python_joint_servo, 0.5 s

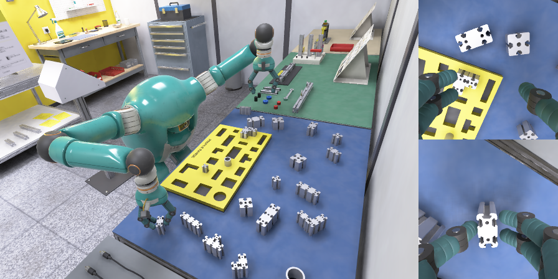R joints 139 97 -100 101 -74 87 -16, 517 -385 40, 0 0 -100, -68 -73 0, 23, tips 0 -20 146, 12 20 147, -12 20 147. L joints 156 93 -83 110 -57 111 88, 422 286 210, -1 0 -100, 84 54 -1, 67, tips 0 43 145, 12 -41 147, -12 -41 147. Torso joints 259. Base. Camera 1031 -585 655, -64 55 -55, 70 71 -11
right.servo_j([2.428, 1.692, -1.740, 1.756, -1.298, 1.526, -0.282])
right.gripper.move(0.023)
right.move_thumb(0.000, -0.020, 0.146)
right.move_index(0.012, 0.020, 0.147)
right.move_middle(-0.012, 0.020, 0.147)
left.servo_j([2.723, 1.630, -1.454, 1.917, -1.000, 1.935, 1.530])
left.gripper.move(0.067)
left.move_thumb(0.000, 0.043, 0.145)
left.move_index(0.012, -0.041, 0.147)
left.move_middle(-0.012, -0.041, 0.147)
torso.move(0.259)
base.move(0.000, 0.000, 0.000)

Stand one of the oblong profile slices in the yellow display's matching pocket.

right.gripper.move(0.000)
right.move_thumb(0.000, -0.003, 0.140)
right.move_index(0.012, 0.009, 0.144)
right.move_middle(-0.012, 0.009, 0.144)
left.move_index(0.012, -0.042, 0.147)
left.move_middle(-0.012, -0.042, 0.147)
